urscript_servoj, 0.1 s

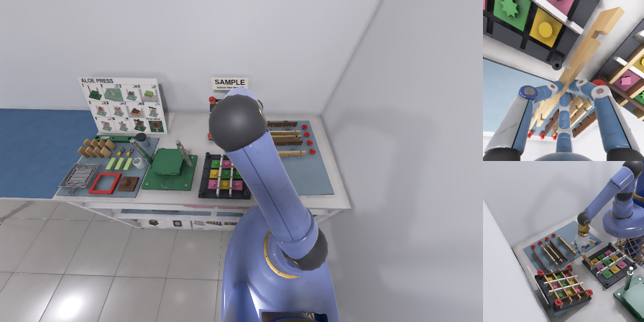R joints -55 36 -50 110 38 42 -14, 511 122 109, 14 -1 -99, 99 -1 14, 10, tips 0 -9 146, 12 9 147, -12 9 147. Torso joints 524. Base. Head 1 57. Camera 10 153 735, 54 1 -84, 2 -100 0
servoj([-0.9605, 0.6359, -0.8640, 1.9181, 0.6618, 0.7383, -0.2448])
rq_move(236)
set_thumb([0.000, -0.009, 0.146])
set_index([0.012, 0.009, 0.147])
set_middle([-0.012, 0.009, 0.147])
set_torso([0.524])
set_base([0.000, 0.000, 0.0000])
set_head([0.0244, 0.9944])

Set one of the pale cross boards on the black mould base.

servoj([-1.0807, 0.6515, -0.8754, 1.8928, 0.6514, 0.7604, -0.1147])
rq_move(255)
set_thumb([0.000, 0.008, 0.136])
set_index([0.007, -0.003, 0.142])
set_middle([-0.007, -0.003, 0.142])
set_torso([0.522])
